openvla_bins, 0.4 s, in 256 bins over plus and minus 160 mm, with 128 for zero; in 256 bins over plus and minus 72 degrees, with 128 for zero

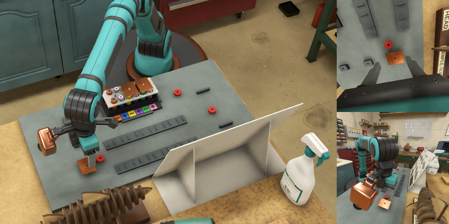R -246 127 1607, -5 64 77, 43 71 -56, 70. Base. Camera 1411, 5 -64 -77

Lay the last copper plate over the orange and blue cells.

127 128 128 128 128 128 162 128 128 128
